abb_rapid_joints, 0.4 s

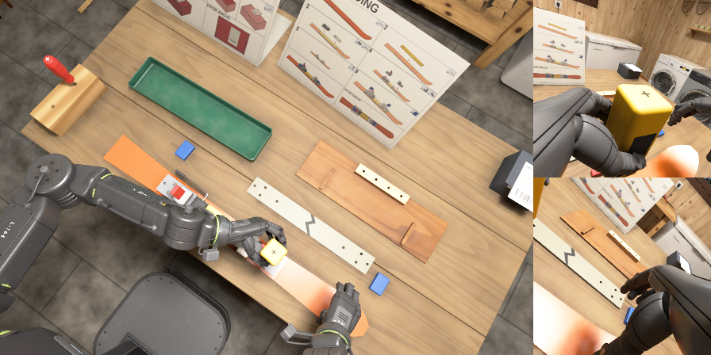R joints 122 77 -121 121 68 -60 50, 493 -321 151, 0 0 -100, 100 0 0, 74, tips 13 -4 105, 18 83 105, 3 83 106, -11 83 102, -23 81 89. L joints 75 21 -78 103 48 -40 101, 508 -156 194, -16 -82 -54, -98 20 -1, 36, tips 15 -14 105, 17 -63 105, 3 -62 105, -11 -62 102, -23 -57 92. Torso joints 650. Base. Camera 474 -145 972, 20 12 -97, 58 -81 2
T_ROB_R: MoveAbsJ [121.7,77.2,-121.3,120.8,68.3,-59.7,49.7], vmax, fine, tool0;
T_ROB_R: g_MoveTo 74.4;
T_ROB_R: Set_thumb [12.6,-4.3,104.6];
T_ROB_R: Set_index [17.9,82.5,105.3];
T_ROB_R: Set_middle [3.3,82.9,105.5];
T_ROB_R: Set_ring [-10.9,83.1,102.0];
T_ROB_R: Set_little [-22.7,80.9,89.3];
T_ROB_L: MoveAbsJ [75.2,21.2,-78.2,103.2,48.0,-39.6,100.7], vmax, fine, tool0;
T_ROB_L: g_MoveTo 36.3;
T_ROB_L: Set_thumb [15.1,-13.6,105.1];
T_ROB_L: Set_index [17.2,-62.8,105.4];
T_ROB_L: Set_middle [3.2,-62.3,105.3];
T_ROB_L: Set_ring [-10.7,-61.8,101.9];
T_ROB_L: Set_little [-23.4,-57.0,92.2];
Set_torso [650.0];
Set_base [0.0,0.0,0.0];

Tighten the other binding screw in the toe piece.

T_ROB_R: MoveAbsJ [121.5,77.3,-121.4,120.9,68.0,-59.6,49.9], vmax, fine, tool0;
T_ROB_R: g_MoveTo 74.3;
T_ROB_R: Set_index [17.9,83.1,105.4];
T_ROB_R: Set_middle [3.3,83.3,105.5];
T_ROB_R: Set_ring [-10.9,83.3,102.0];
T_ROB_R: Set_little [-23.5,82.9,88.3];
T_ROB_L: MoveAbsJ [72.3,19.3,-75.4,107.6,35.0,-50.8,113.2], vmax, fine, tool0;
T_ROB_L: g_MoveTo 21.1;
T_ROB_L: Set_thumb [13.6,-41.1,98.0];
T_ROB_L: Set_index [16.8,-49.0,102.4];
T_ROB_L: Set_middle [3.7,-53.3,102.9];
T_ROB_L: Set_ring [-10.4,-59.1,101.4];
T_ROB_L: Set_little [-23.3,-56.8,92.1];
Set_torso [651.4];
Set_base [0.1,-0.1,0.0];
